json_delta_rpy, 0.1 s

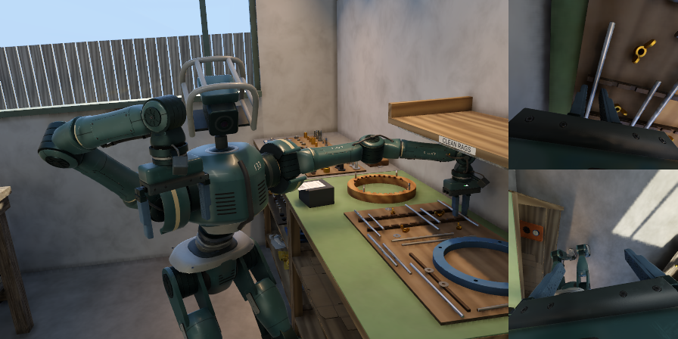R 383 -323 315, 0 0 -100, 0 -100 0, 110. L 402 714 31, 0 1 -100, -48 -87 -1, 22. Base. Camera 1065 -618 623, -78 55 -28, 59 80 -7

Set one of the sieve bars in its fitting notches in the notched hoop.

{"left": {"position": {"x": -0.5, "y": -0.3, "z": 0.2}, "grip": 0.00}}
